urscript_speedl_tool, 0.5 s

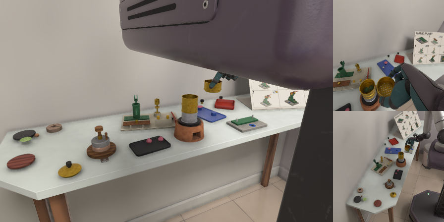R 155 147 651, -49 86 17, 34 0 94, 36, tips 15 10 125, 15 78 125, 6 45 63, -10 42 56, -22 41 51. Base. Camera 352, 0 36 93, 100 0 0

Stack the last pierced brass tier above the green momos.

speedl(in_tool([0.068, -0.001, 0.064, 0.00, 0.00, 0.00]), a=5)
rq_move(199)
set_thumb([0.000, 0.000, 0.000])
set_index([0.000, 0.000, 0.000])
set_middle([0.000, 0.000, 0.000])
set_ring([0.000, 0.000, 0.000])
set_little([-0.001, 0.002, 0.000])
set_base([0.000, 0.000, 0.000])
